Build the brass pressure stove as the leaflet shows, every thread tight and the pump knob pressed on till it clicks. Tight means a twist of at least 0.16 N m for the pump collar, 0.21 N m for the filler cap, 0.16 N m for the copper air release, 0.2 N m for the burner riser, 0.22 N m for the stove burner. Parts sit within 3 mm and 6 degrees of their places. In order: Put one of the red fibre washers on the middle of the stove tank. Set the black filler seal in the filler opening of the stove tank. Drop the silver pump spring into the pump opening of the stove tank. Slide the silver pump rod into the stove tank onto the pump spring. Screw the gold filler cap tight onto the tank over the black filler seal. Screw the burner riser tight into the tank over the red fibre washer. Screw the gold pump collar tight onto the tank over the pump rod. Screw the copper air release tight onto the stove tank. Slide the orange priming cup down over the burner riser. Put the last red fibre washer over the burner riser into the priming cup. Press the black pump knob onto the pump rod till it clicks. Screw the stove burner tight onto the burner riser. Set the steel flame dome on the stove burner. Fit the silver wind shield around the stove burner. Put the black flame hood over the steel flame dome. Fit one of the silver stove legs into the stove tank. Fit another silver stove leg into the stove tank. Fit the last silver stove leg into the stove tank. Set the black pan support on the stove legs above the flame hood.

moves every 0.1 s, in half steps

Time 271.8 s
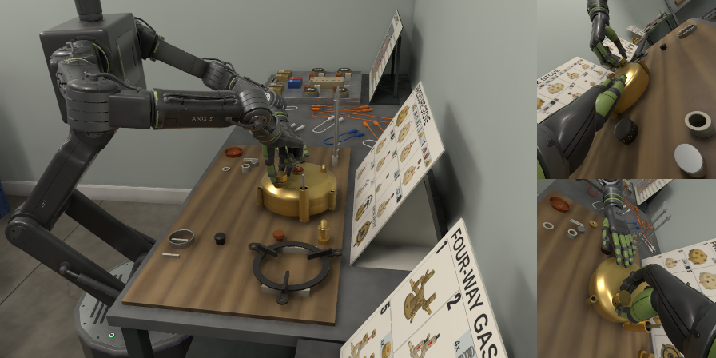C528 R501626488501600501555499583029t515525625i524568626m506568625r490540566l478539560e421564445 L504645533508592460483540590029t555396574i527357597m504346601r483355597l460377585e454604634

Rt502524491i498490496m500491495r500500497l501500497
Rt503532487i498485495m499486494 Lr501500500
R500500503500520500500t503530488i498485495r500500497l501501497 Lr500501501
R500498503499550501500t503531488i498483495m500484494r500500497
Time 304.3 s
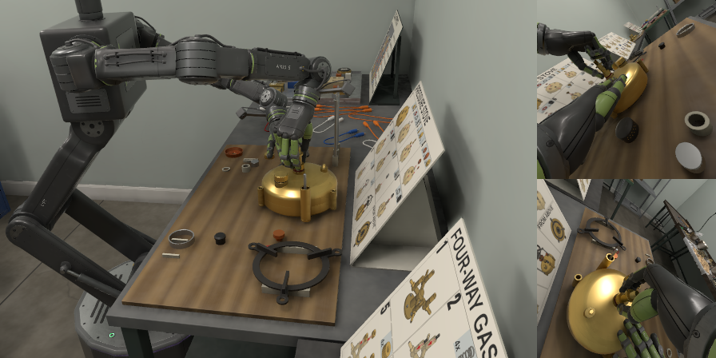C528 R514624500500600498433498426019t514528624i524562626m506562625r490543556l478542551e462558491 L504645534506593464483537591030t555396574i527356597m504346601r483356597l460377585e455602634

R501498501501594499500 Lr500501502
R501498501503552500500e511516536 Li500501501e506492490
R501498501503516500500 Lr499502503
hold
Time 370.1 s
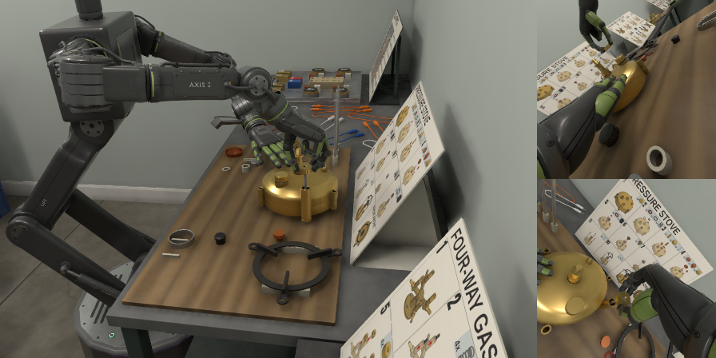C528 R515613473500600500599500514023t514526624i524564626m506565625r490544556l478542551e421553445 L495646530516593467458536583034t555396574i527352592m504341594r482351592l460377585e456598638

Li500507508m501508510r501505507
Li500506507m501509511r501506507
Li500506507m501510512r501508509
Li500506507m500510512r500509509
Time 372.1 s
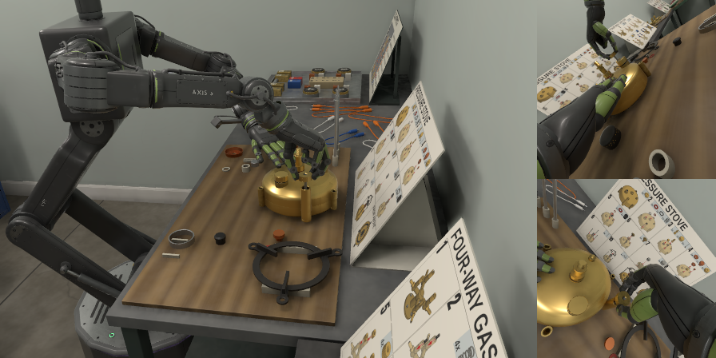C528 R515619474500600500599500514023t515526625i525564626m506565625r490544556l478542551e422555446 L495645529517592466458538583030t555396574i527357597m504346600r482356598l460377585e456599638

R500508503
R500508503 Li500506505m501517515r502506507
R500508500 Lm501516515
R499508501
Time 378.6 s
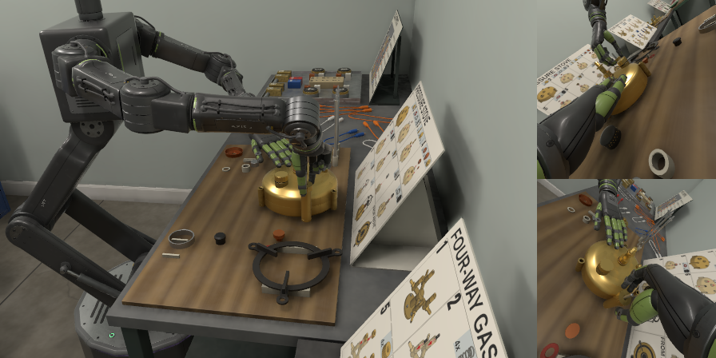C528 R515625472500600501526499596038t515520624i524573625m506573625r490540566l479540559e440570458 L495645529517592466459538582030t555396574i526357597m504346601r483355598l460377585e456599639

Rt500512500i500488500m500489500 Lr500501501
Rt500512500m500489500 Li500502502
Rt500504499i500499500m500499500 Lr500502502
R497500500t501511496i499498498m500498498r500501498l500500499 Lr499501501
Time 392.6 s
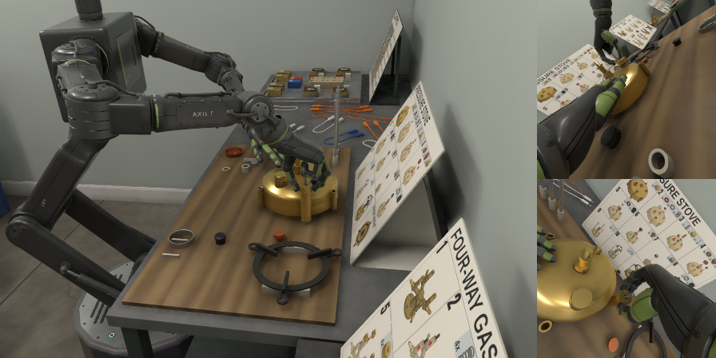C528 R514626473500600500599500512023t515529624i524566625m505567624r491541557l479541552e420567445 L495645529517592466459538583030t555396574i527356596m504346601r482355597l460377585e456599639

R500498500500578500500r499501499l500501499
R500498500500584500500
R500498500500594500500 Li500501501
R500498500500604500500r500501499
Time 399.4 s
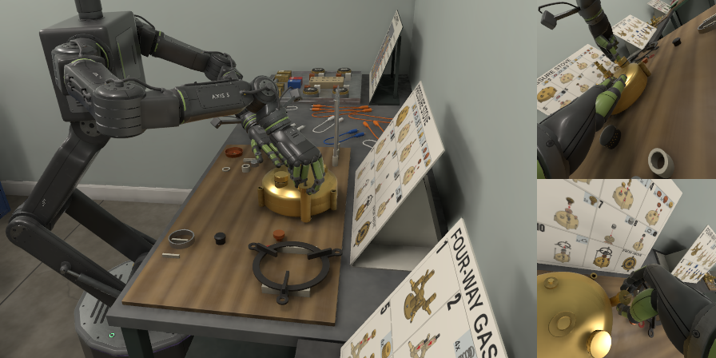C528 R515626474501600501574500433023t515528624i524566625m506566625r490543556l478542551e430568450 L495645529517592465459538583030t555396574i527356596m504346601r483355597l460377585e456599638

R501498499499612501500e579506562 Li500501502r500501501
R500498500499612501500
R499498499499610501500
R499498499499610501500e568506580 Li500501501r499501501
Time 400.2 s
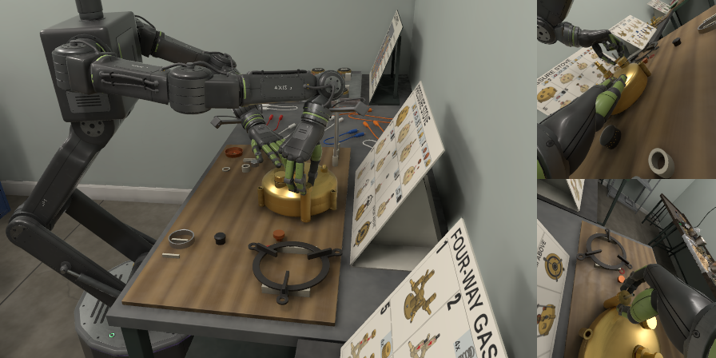C528 R516626473500600500430499429023t515527624i523566625m506566625r490543556l478542551e458570481 L495645529517592465459539583030t555396574i527357597m504346601r482355597l460377585e456599639

R499498499500520500500 Li500502501
Li500502502
Li500501501
Rt502518495i499492498m500493498 Li500500501
R499498501500494500500t501507498i500497499m500497499
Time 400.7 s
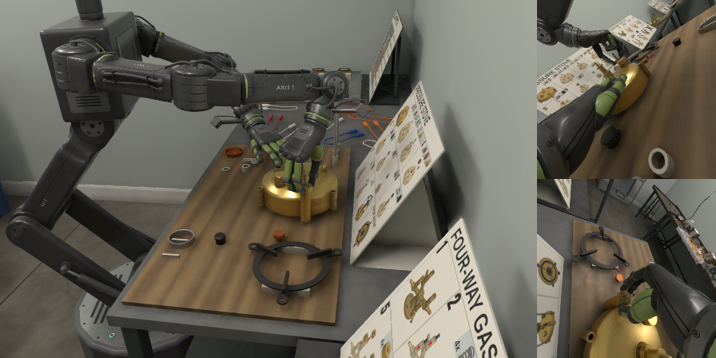C528 R516626473499600500427499432024t514527624i524565625m506566625r490543556l478542551e459569484 L495645529517592465459539583030t555396574i527357596m504346601r482355597l460377585e456599639

R499498501500486500500t500499500i500501500m500501500 Li500501502
R500500500500458500500t500497500i500503500m500503500
R500500500500428500500t499496500i499505500m500505500e465486437 Lm501529522r500501501
R499498499500408500500t499494500i500506500m500506500r500499502l500500502
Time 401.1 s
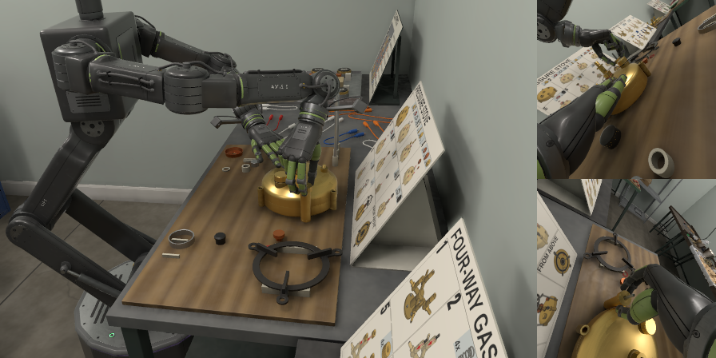C528 R516626473500600499451499413030t515524624i524569625m506569625r490543556l478542551e455568476 L495645529517592465459539583030t555396574i527357597m504346601r482355597l460377585e456599639

R497498500501398499500t500496500i500504500m500504500r500498506l501498505
R499500501501394499500t500498500r500499504l500499503e442482424
R500498503500394500500r500497504l501498505 Li500501501
R500498503500392500500r500498504
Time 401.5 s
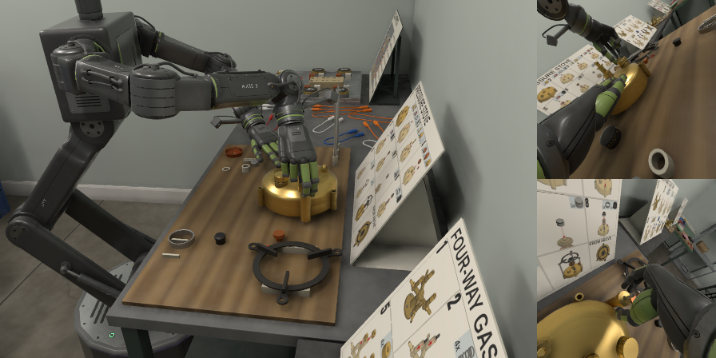C528 R516626473500600499516499401038t515520624i524573625m506573625r490542561l478540555e442564460 L495645529517592465459539582029t555396574i527357597m504347602r482355598l460377585e456599639

R499498501500392500500
R499498501501392501500r500500502l500500502e424494443
R499498501501392501500r500500502 Li500501500
R500498503501400499500
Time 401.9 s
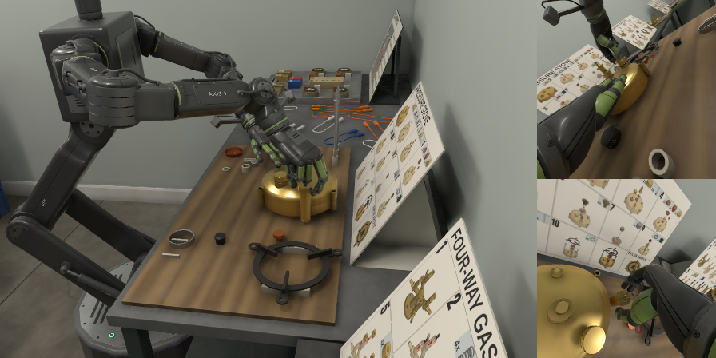C528 R515626474499600499588500452038t514520624i524573625m506573625r490540565l479539559e427564448 L495645529517592465459539582029t555396574i527357597m504347602r482356598l460377585e456599639

R500498500501414499500r500501501e459494477 Le509488487
R500498500501422499500
R503496500503426500500 Li500499500m500528522r501500501
R501498499503430500500
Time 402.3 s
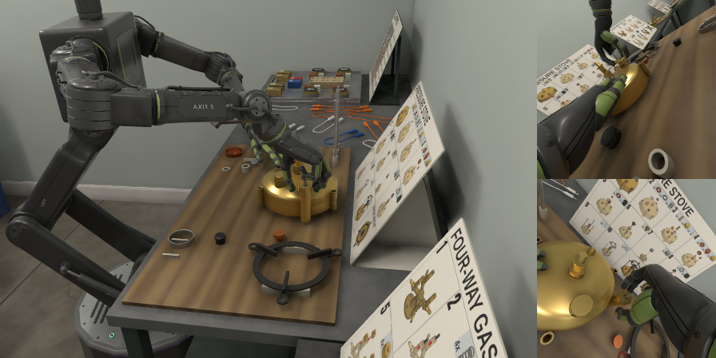C528 R514626473500600500599500512038t514520624i524573625m506573625r490540566l479539560e421563445 L495645529517592465459539582029t555396574i527357596m504347602r482355597l460377585e456599639

R503498500501432499500 Li500501501
R501498501499428499500 Li500501501r500503503
R501498501500422500500e529532518 Lr500504504
R501498501500422500500 Lr500502502
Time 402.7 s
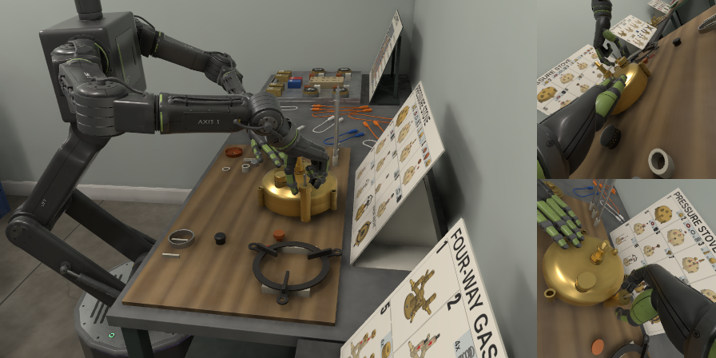C528 R514626473500600500584500554038t514520624i524573625m506573625r490540566l479539560e425567447 L495645529517592465459539583029t555396574i527357597m504346602r483355598l460377585e456599639

R499502501501446499500e535528521 Lm501528522r500499499
R500498503501476499500
Lr500499499
Lm500528522r500501500
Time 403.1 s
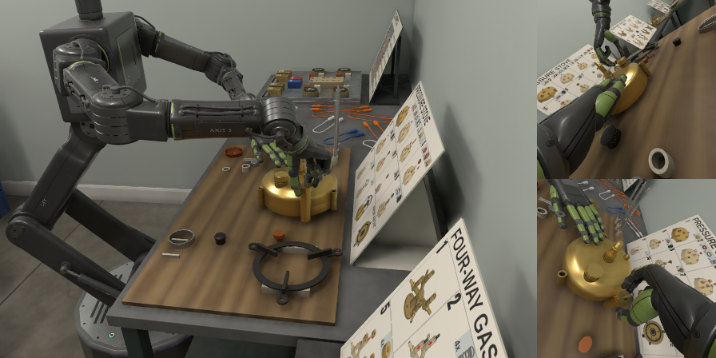C528 R515626472501600501562499578038t514520624i524573625m506573625r490540566l479539560e429571450 L495645529517592465459539583030t555396574i527356597m505346601r483354597l460377585e456599639

R499498501t501504500i500497500m500497500 Lr499500500
Rt501512500i500488500m500489500 Lr500501500
R499500501499502501500t500512500m500489500
R499500501499526501500t500502500i500499500m500499500
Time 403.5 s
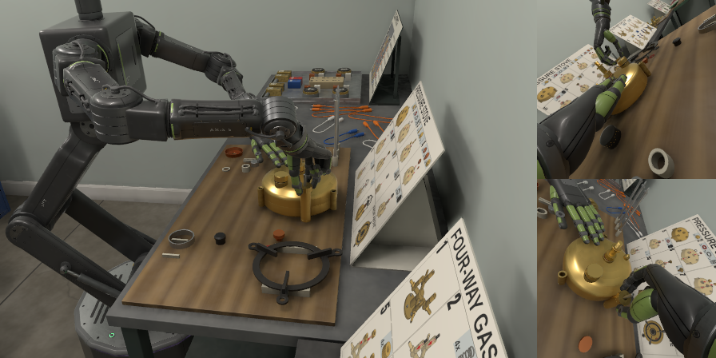C528 R514626473500600501563499578026t515526625i524566626m506567625r490540566l479539560e429571450 L495645529517592465459539583030t555396574i527356597m504346601r482355597l460377585e456599639

R497500500499558501500t501509497i499499498m500499498r500500499l500500499 Lr500501501
R496500499499576499500t503518494i499495497m500495496r500500497l501500497 Lr500500501
R499498501500576497500t503521493i498491497m500491496 Lr500501501
R500496503501574499500t502518494i498490497m500490496r500500497l501501497 Lr500500501
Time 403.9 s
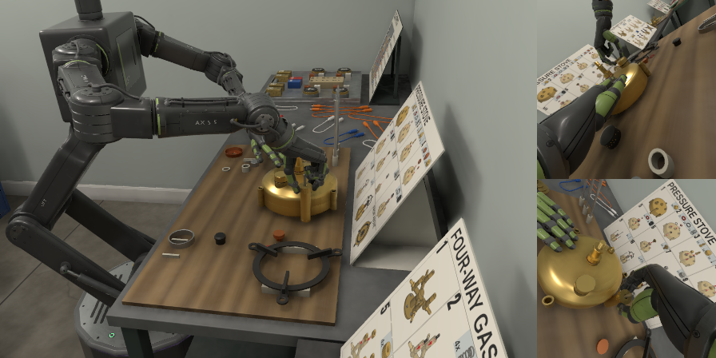C528 R514626473500600500592500539024t515529624i524567625m506568625r490540563l479539557e421568445 L495645529517592465459539583030t555396574i527356597m504346601r482355597l460377585e456599639

R500496503501574501500t502519494i498488497m499488496r500500497
R500496503500578500500l500500498 Li499501501
R501496501500582500500r500500497l500500498
R501496501500586500500l500500498 Lr500503503
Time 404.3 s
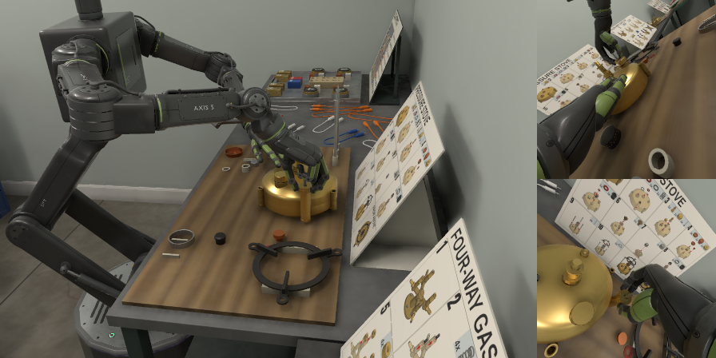C528 R514626474500600500599500484023t515529624i524567625m505567625r490540560l479540555e422567445 L495645529517592465459539583029t555396574i527357597m504346601r482355597l460377585e456599639

R500498500500598500500r500501497l500501498
R500498500499608499500 Lr500502502
R500496500497610500500e575504551 Lr500499498
R500496500499612501500m501490497r499501499l500501498 Lm500527522r500500499
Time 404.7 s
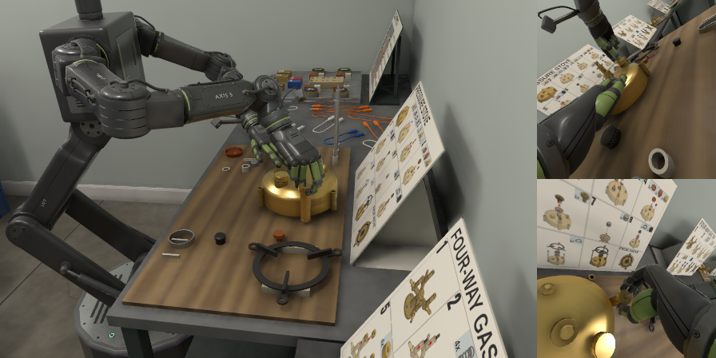C528 R515626474501600500560499420023t515528624i524567625m505566624r490541558l479541553e434569453 L495645529517592465459539583029t555396574i526357597m504346601r482355597l460377585e456599639

R500498500500612500500 Li500500501
R499498499500610500500e572510572
R497496500499610501500t502521493r500501499 Lr500501501
R497498500499606501500e564498581 Li500503503m500529523
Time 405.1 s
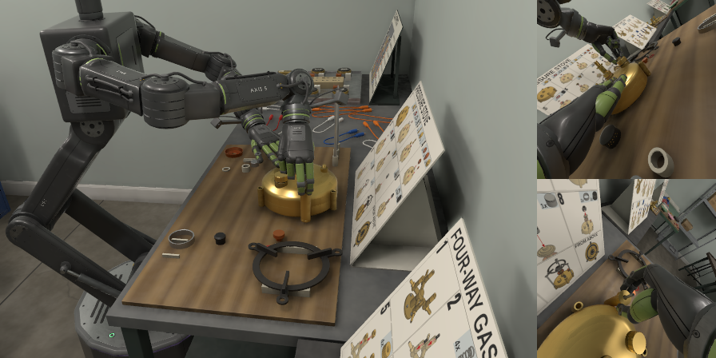C528 R516626474500600500483500402024t515528624i524566625m507566625r490542557l478542551e449571468 L495645529517592465459538583030t555396574i526356596m504345601r482355596l460377585e456599639

R497498500499596501500e556488579 Li500504504r500501502
R497498500500586500500e545488575 Li500503503
R497498500500560500500 Li500500501r500501502
R497498500500526500500 Lr500500501
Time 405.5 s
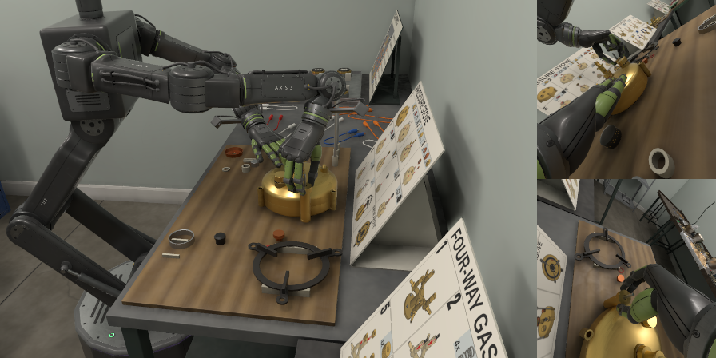C528 R516626473500600500429499430023t515528624i524566625m507566625r490542556l478542551e458570483 L495645529517592465459539583030t555396574i527357597m505346601r482355597l460377585e456598638

Lm500529522
Li500501501r500499499
Rt502519494i498491497m499492496 Lr500501501
R499498499500494500500t501509498i499496499m500496499 Lr500499499
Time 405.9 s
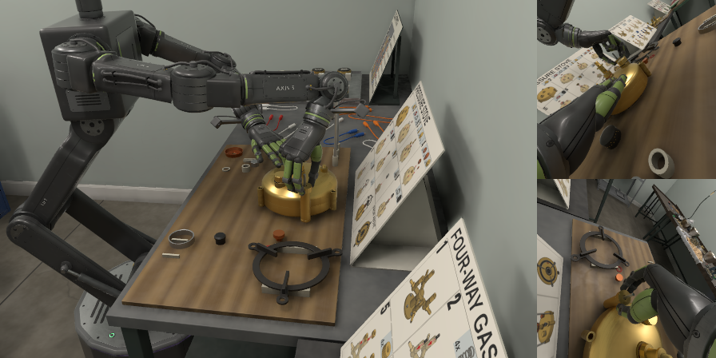C528 R516626473500600500427499432024t515528624i524566625m506566625r490542556l478542551e459570484 L495645529517592465459539582030t555396574i527356597m505346602r482355597l460377585e456598639

R499498499500488500500t500499500i500501500m500501500 Li500500499
R500498500500462500500t500498500i500503500m500503500e482490466 Lr500500499
R500498500500430500500t499496500i500504500m500505500 Li500501500r500500499
R499498499500408500500t499495500i500506500m500506500r500498502l500499501 Li500500501r500501501
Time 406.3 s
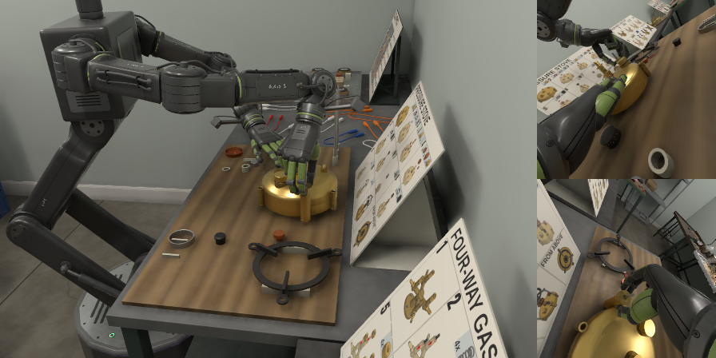C528 R516626474500600499449499414030t516525624i524569625m506569625r490542556l478542551e455568477 L495645529517592465459539583030t555396574i527356596m504346601r482354596l460377585e456599638

R499498499500400500500i500503500m500504500r500498506l501498505 Li500499500
R499500501500394500500l500499504e443480425 Li500500501
R499500501501394501500l500499503
R499498501501392501500r500500502l500500502
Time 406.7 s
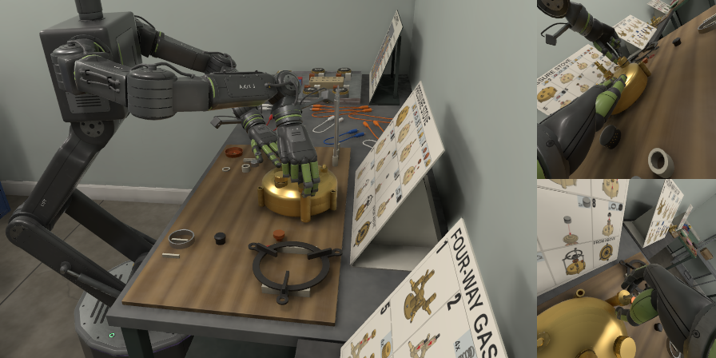C528 R515626474499600499533499406037t515521624i524572625m506573625r490540562l478540555e443565461 L495645529517592465459539583030t555396574i527356596m504346601r482355597l460377585e456599639

R500496500501392499500r500500502 Li500503503
R499498501501394499500r500500502l501500502e427494443 Lm500528522
R499500501501394499500r500500502 Li500502501
R500498503501398499500r500500502l500500502 Li500500499
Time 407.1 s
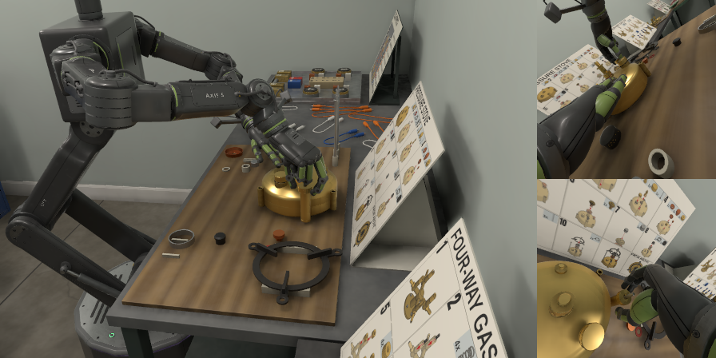C528 R514626474500600499586500449037t515521624i524572625m506573625r490540564l479540557e428564448 L495645529517592465459539583029t555396574i527357597m504346602r482355597l460377585e456599639

R500498500501410499500r500500502e456494477 Le509486487
R501498499503420500500 Li500501501
R504496498503426500500 Li500500501
R503498500500428500500l501499501 Li500501501
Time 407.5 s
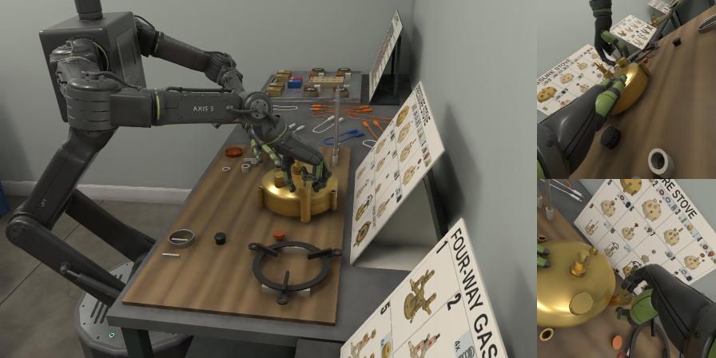C528 R514626473500600500599500516037t515521624i524572625m506573625r490540566l478540559e421563445 L495645529517592465459539583030t555396574i527356596m504346601r482355597l460377585e456599639

R501498499500430500500 Li500500501
R501498499501428499500
R501498501501424499500e526530515
R500498503500424497500e537544522 Li500500499m501527522r500500499
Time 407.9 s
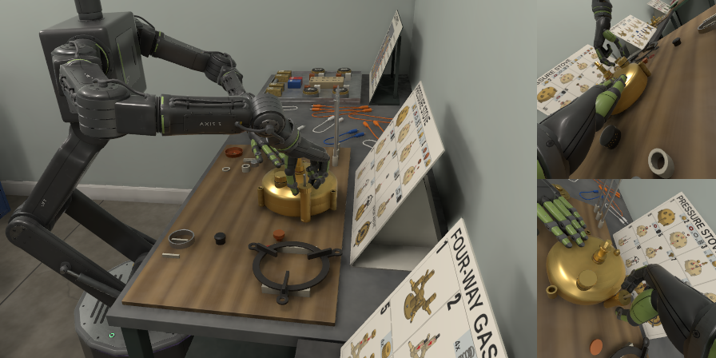C528 R514626473500600500577500564037t515521624i524572625m506573625r490540566l479539560e424567447 L495645529517592465459539583030t555396574i527356597m504346601r482355597l460377585e456599639

R499498504501446499500
R499500501500476500500 Li500500499r500501500
Lr500500501
Lr500500501
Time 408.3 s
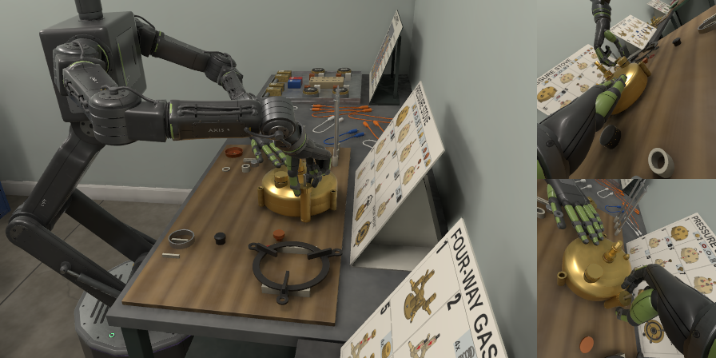C528 R514626473500600501564499577037t515521624i524572625m506573625r490540566l479539560e428571449 L495645529517592465459539583030t555396574i527357597m505346601r482355597l460377585e456598639

Lm500528522
hold
Li500500498
R500500500 Li500500498
Li500499497
Li500499496
R501498501 Li500498495
